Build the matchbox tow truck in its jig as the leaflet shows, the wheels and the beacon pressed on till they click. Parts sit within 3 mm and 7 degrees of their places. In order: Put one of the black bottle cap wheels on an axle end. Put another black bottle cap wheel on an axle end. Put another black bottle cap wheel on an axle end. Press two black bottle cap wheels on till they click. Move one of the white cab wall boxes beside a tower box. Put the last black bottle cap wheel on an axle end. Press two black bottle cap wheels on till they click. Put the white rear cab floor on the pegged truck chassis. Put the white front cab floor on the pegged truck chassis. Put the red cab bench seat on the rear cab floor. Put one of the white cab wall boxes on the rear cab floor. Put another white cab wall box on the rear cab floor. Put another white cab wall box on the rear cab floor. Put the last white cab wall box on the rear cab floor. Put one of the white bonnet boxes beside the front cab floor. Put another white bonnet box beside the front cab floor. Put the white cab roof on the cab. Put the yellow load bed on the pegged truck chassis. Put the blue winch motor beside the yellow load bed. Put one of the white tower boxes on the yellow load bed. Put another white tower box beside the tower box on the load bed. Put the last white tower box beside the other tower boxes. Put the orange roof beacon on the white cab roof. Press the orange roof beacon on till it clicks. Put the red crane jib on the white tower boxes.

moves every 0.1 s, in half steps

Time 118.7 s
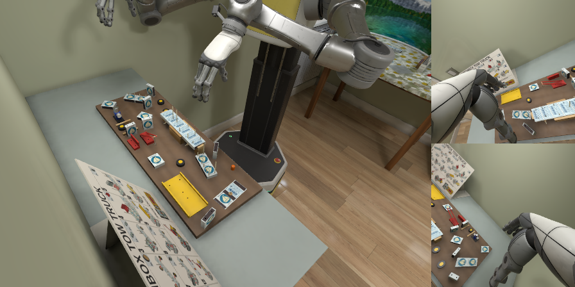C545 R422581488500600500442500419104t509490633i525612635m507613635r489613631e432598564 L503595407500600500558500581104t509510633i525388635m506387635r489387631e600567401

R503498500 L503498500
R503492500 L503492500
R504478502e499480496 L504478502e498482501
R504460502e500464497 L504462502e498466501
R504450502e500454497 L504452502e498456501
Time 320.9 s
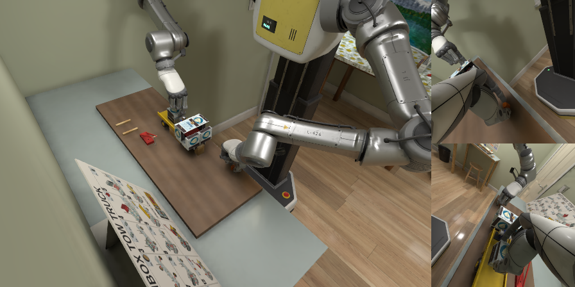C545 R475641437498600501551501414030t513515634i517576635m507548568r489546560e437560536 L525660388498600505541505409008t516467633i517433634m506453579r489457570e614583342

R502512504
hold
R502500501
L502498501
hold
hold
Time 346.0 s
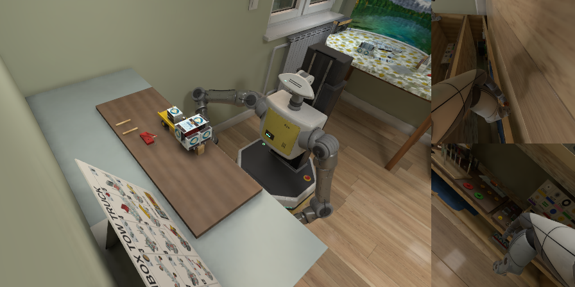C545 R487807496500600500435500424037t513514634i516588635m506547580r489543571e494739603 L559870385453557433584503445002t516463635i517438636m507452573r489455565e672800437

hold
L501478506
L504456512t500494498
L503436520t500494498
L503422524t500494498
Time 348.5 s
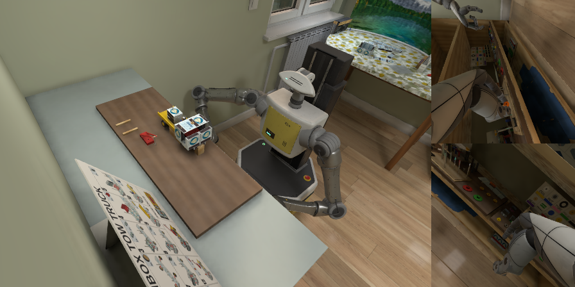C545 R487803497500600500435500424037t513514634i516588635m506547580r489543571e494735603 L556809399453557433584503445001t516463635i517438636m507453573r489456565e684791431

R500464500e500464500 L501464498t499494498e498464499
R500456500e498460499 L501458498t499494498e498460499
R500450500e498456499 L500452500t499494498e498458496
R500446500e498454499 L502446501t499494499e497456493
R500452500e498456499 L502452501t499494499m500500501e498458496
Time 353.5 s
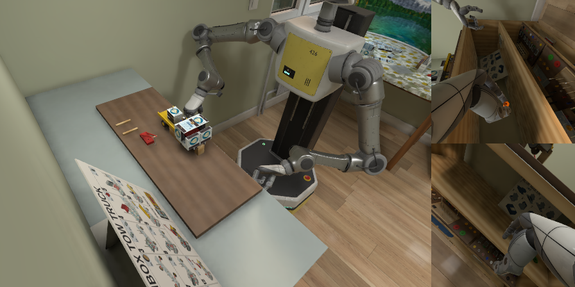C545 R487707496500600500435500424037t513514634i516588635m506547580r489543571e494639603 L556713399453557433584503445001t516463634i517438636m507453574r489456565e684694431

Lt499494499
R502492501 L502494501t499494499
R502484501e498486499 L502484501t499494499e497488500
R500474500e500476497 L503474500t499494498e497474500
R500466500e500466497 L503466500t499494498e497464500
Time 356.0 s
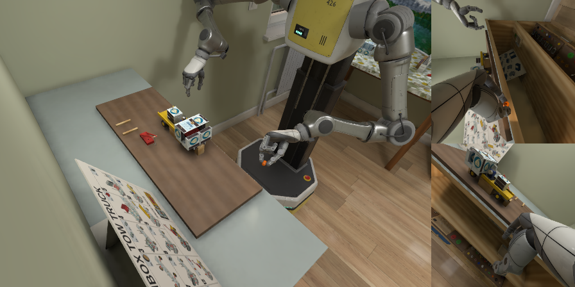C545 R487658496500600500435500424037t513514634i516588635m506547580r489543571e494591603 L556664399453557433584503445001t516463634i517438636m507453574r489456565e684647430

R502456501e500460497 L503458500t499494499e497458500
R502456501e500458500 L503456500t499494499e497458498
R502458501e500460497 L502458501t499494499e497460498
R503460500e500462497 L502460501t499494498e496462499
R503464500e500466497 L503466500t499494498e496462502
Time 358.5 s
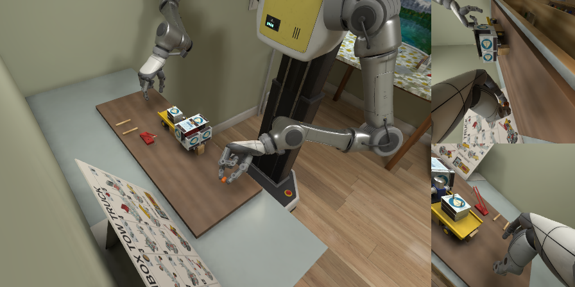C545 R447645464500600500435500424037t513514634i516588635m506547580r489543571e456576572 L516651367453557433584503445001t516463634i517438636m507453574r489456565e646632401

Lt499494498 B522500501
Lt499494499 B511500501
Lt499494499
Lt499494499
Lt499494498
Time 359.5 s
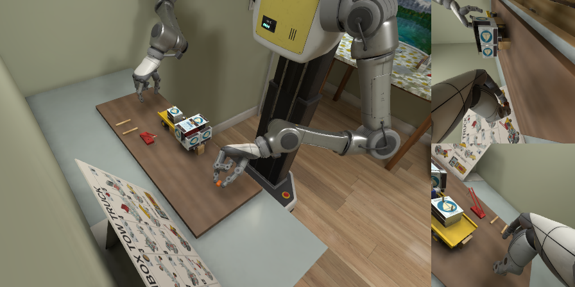C545 R444644462500600500435500424037t513514634i516588635m506547580r489543571e451576568 L513651364453557432584503445001t516463634i517438636m507453574r489456565e641632397

Lt499494499
L502500501t499494499
L492508514499500502500t499494498
L485518531496498502500t499494498
L484530536495496504500t499494498
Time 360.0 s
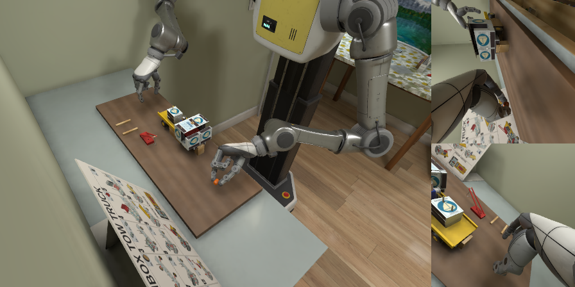C545 R444644462500600500435500424037t513514634i516588635m506547580r489543571e451576568 L511653369454556431584503446001t516463635i517438636m507453574r489456565e639634401

L488542531495496504500t499494498
L494540518t499494498
L500532507t499494498
L503516500t499494499
L503506500t499494499
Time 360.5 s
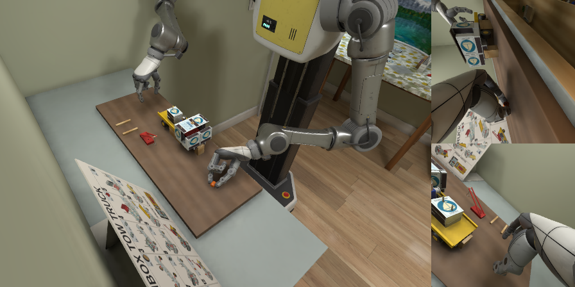C545 R444644462500600500435500424037t513514634i516588635m506547580r489543571e451576568 L509661372454554429585503447001t516463635i517438636m507453574r489456565e637638411

Lt499494499
Lt499494498
Lt499495498i500504499
R501488498500496500500 L501498498t500498500i500502500
R502476494500490500500 Lt500500501i501500500
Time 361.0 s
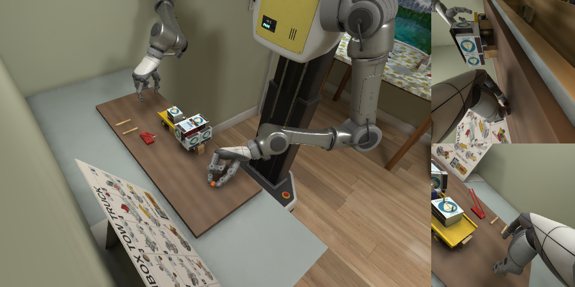C545 R444643462500600500436500423037t513514634i516588635m506547580r489543571e451575568 L509661372454554430585503447002t516464635i517437636m507453574r489456565e637638411

R499468487500480500500 L501500498t500501500i500500499
R497466480500472500500 Li500499499
R494468474500466500500 Lt500501500
R492474470500464500500 Lt500502500i500497500
R493478465500464500500 L503498500t499505499i499494500m500500501r500500501
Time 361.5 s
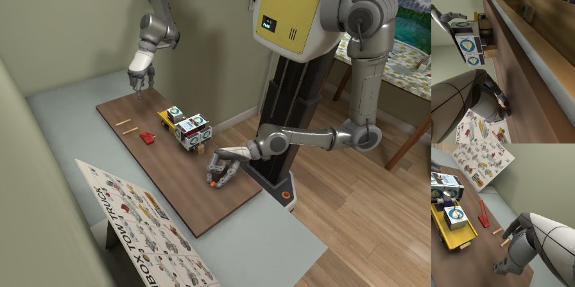C545 R442636455500600501461500408037t513514634i516588635m506547580r489543571e447566565 L509662371454554429585503447006t516466635i517435635m507453574r489456565e637638411

R492482463498466499500 Lt499506499i499492500m500500502r500501504
R492484463498466499500 L501494498507500497500m500500502r500501505
R492488463500466500500 L501488498516500492500t500502500m500500502
R491490461500464500500 L499484494529500484500m499500502r500500503
R491492461500464500500 L499482494541500477500m499500502
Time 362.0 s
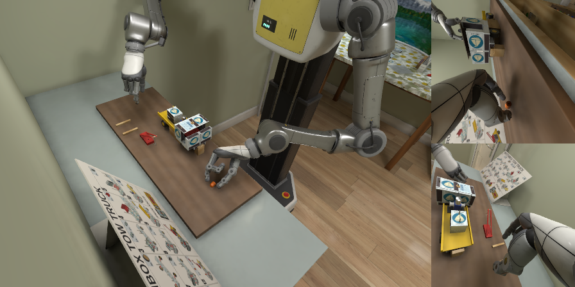C545 R439633445500600500493500400037t513514634i516588635m506547580r489543571e441559556 L509660371459568439585504448014t515471634i517428635m507453577r489457571e635636403

R491494461500466500500 L499480492546500474500m500500502
R491498461500466500500e480466442 L499480492547500472500m500500502e460462401
R492502463500466500500 L499482492549500473500m500500502e456460410
R493504465500468500500 L497484493549500473500e454456416
R494510474500474500500 L497486490549500473500e453456425
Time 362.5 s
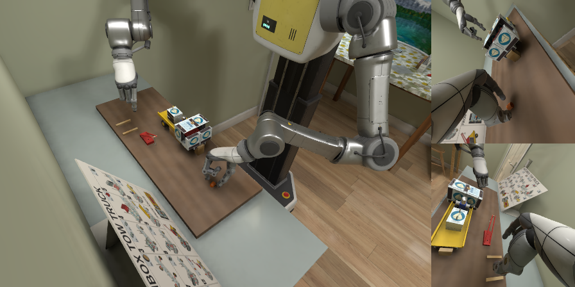C545 R436634435500600500524500403037t513514634i516588635m506547580r489543571e436551541 L509657370479594473586505450014t515471634i517428635m507453580r489457571e626626379

R497514483500482500500 L496488492549502473500
R500510493 L496490492549500473500
R501502498500498500500 L497492490549500473500
R502498501 L497492490549500473500
L497494490549500473500
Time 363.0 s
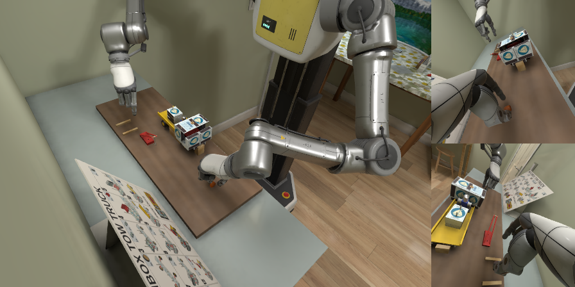C545 R436636433500600500529500404037t513514634i516588635m506547580r489543571e436552537 L508656370504599516587505452014t515471634i517428635m507453580r489457571e614616365

L495496489549498473500
L494498491549498473500
L496500492549500473500
L496500492546500474500
L496500495541500477500
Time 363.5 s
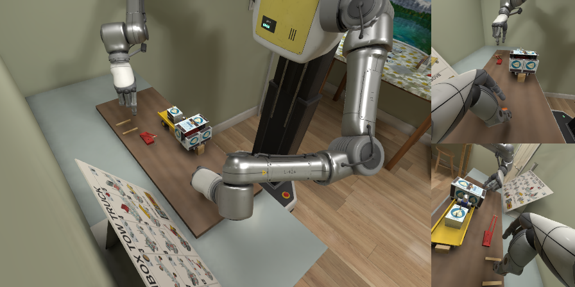C545 R436636433500600500529500404037t513514634i516588635m506547580r489543571e436552537 L508655369526579556589504454014t515471634i517428635m507453580r489457571e598612360

L499500494534500480500
L501500498522500486500
hold
hold
L502498501
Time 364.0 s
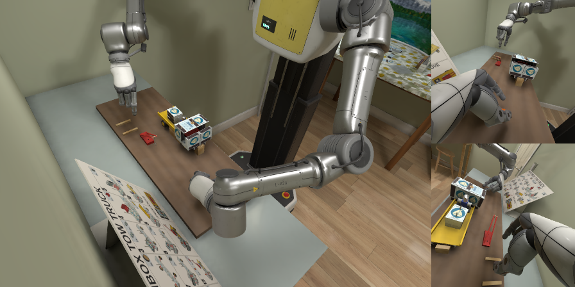C545 R436636433500600500529500404037t513514634i516588635m506547580r489543571e436552537 L508655369532568566589503454014t515471634i517428635m507453580r489457571e591610360

hold
L497498500499512502500
L494500501496526502500
L493510503496522502500
L499524502
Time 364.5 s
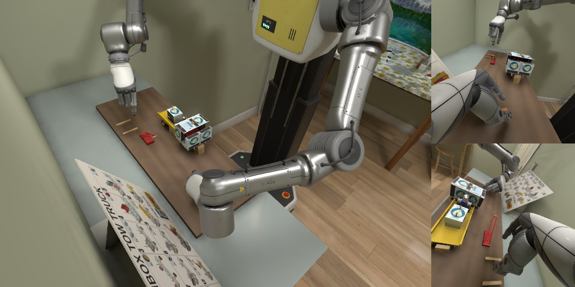C545 R435636433500600500529500404037t513514634i516588635m506547580r489543571e436552537 L507657369539569560582503443014t515471634i517428635m507453580r489457571e583608360

L503528502
L504522501
L502512501
L502504501
hold
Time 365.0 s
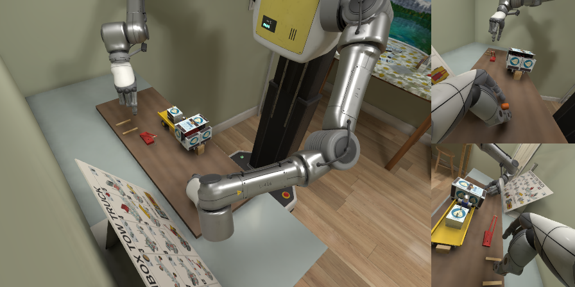C545 R436636433500600500529500404037t513514634i516588635m506547580r489543571e436552537 L507661369539570560582503443014t515470634i517428635m507453580r489457571e581609362

hold
L499506502498500499500
L499508502497500498500t501496500i500503500
Li500504500
hold
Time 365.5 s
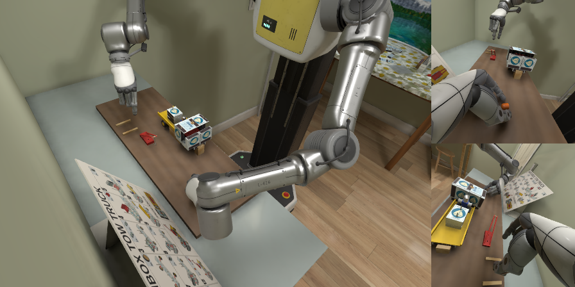C545 R436636433500600500529500404037t513514634i516588635m506547580r489543571e436552537 L507661369541570559582500443012t515470634i517430635m507453580r489457571e581608361

Lt501495500i500504500
Lt501495500i500504500
L499506502t501494500i500504500
Lt501493499i500504500
Lt501492499i500504500
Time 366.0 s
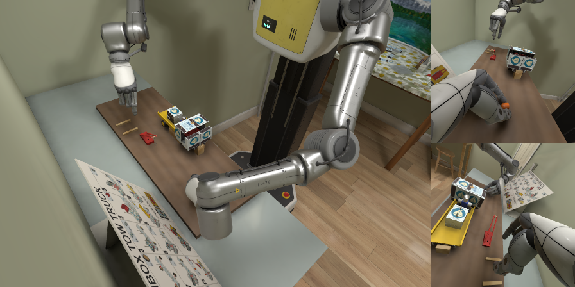C545 R436636433500600500529500404037t513514634i516588635m506547580r489543571e436552537 L507661369541570559582499443008t515469635i517436635m507453580r489457571e581608361

Lt501491499i500504500
Li501505500
Lt502490499i501505500
Lt502489499i501505500
Li500504500
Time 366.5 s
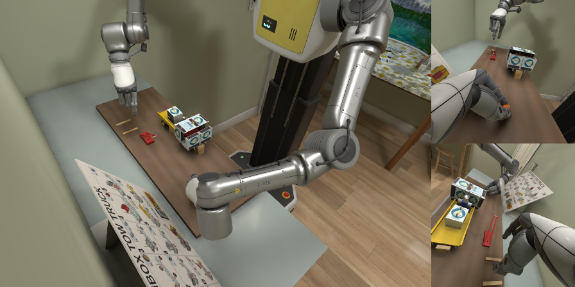C545 R436636433500600500529500404037t513514634i516588635m506547580r489543571e435552537 L507661368541570559582499443004t515468636i518442636m507453580r489457571e581608361

Lt501490498i500503499
Lt502486496i501507497m500500498r500500498
Lt502482495i502510496m500500496r500500497
Lt502482495r500500497
Lt502481495i501509497m500500497r500500497
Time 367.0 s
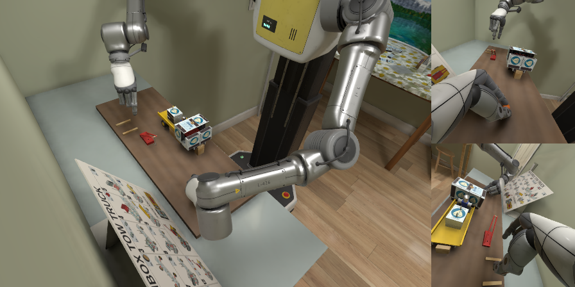C545 R436636433500600500529500404037t513514634i516588635m506547580r489543571e435552537 L507661368541570559582499443002t515467636i518444635m507453576r489457568e581608361

L499504504t502482495i501509497m500500497r500500497
L498488506499500504500t502482495m500500497r500500497
L499466509495502507500t502483495i502510496m500500497r500499497
L498442516481510516500t501488497i502510497m500500497r500499497
L500428524470518525500t501490498i502509497m500500497r500499497
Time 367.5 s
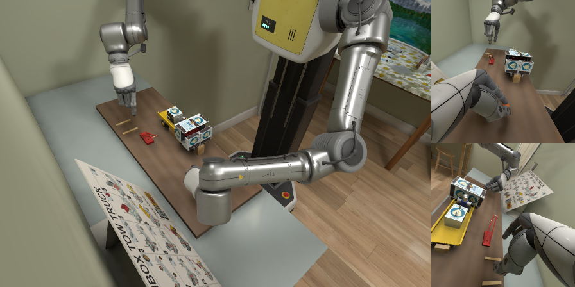C545 R435636433500600500529500404037t513514634i516588635m506547580r489543571e435552537 L506653370538578550579500439000t516463635i518441636m507453571r489456563e585608360

R505496503 L499426536465522532500t500491498m500499498r500499498
L496432544464522536500t500490497i501512495m500499498r500498499
L491440547466522537500t501489496i501512495r500499499
L489446553468522538500t501490497r500499499
L488452558469522540500t501488497m500500499
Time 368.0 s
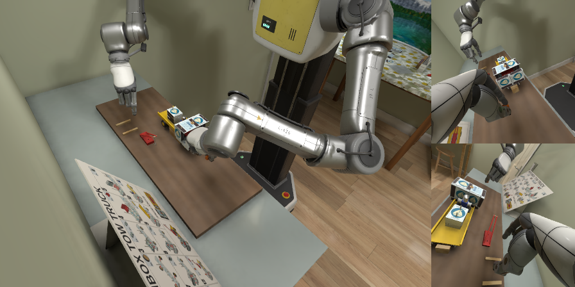C545 R435636433500600500529500404037t513514634i516588635m506547580r489543571e436552537 L502637381514598514564502424001t516464635i518443635m507452569r489454561e594607357

L489458561471522541500t501489497i502509497
L486464564473522542500t500490497i501508497
L487470567474522543500t501489497i502510497
L487476567476522544500t500492498i501507498m500500502r500501501
L487480567477524545500t500492498m500500503r500501502e510536531
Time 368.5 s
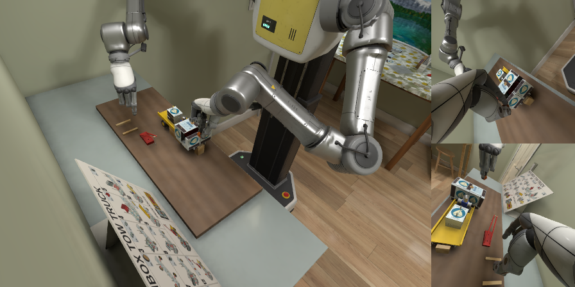C545 R436636433500600500529500404037t513514634i516588635m506547580r489543571e436552537 L497629397474596490546503411001t516464635i518442636m507452569r489454561e597612360

L487486567481524548500t500492498i501508497r500501503
L487490567482522549500t500491498i501509497
L486500564484522547500t500490498i501510496r500500501
L487508560487520545500t500489497i502511496m500500499r500499499
L491520540492514531500t500488497i502512496m500500498r500499498
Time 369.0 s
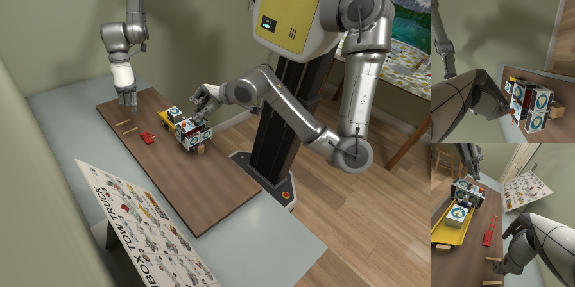C545 R436636433500600500529500404037t513514634i516588635m506547580r489543571e436552537 L491628414436575486526505404000t517460634i519448634m507452571r489454563e603623371

L498526520497506515500t501489496i501506498m500500497r500499497
L501518506t501489497
L502506501t501489497
Lt501490497
Lt501490497
Lt501490496i501507497
Lt500496499i500501500
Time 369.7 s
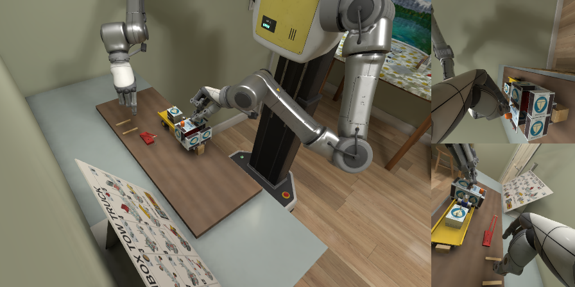C545 R436636433500600500529500404037t513514634i516588635m506547580r489543571e436552537 L490631415433573487524505403000t517458634i518447635m507452568r489454561e605625375

Lm500500502r500501502
Lm500500503r500501503
L502492501501496496500m500501504r500501503
L500482500504490488500r500501502
L497478500504486483500
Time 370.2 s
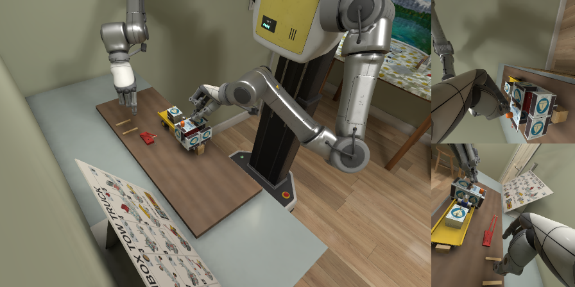C545 R436636433500600500529500404037t513514634i516588635m506547580r489543571e436552537 L490629415438577485529505405000t517459635i518446635m507453572r489455564e603625375

L497484500m500500501r500500501
hold
hold
L503496500501498498500
L498486499504490488500t500498499i500499500m500500501r500501501
